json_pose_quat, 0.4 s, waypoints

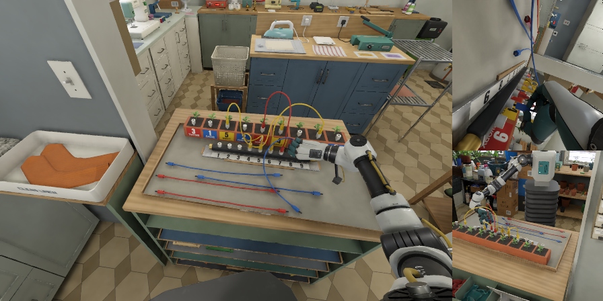R 574 -409 89, 93 7 -36, -6 100 5, 0, tips 17 36 105, 19 55 107, 6 43 71, -10 40 64, -21 39 58. Base. Head -12 45. Camera 80 -22 644, 68 -14 -72, -21 -98 0
{"arm": {"position": [0.574, -0.409, 0.089], "rotation": [0.565, -0.009, 0.824, 0.038], "gripper": 0.000, "thumb": [0.017, 0.036, 0.105], "index": [0.019, 0.055, 0.107], "middle": [0.006, 0.043, 0.071], "ring": [-0.010, 0.040, 0.064], "little": [-0.021, 0.039, 0.058]}, "base": [0.000, 0.000, 0.000], "head": [-0.207, 0.785]}

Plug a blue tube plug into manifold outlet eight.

{"arm": {"position": [0.575, -0.411, 0.076], "thumb": [0.019, 0.051, 0.097], "index": [0.022, 0.041, 0.099], "middle": [0.006, 0.044, 0.067], "ring": [-0.010, 0.040, 0.059], "little": [-0.020, 0.039, 0.055]}, "head": [-0.217, 0.785]}
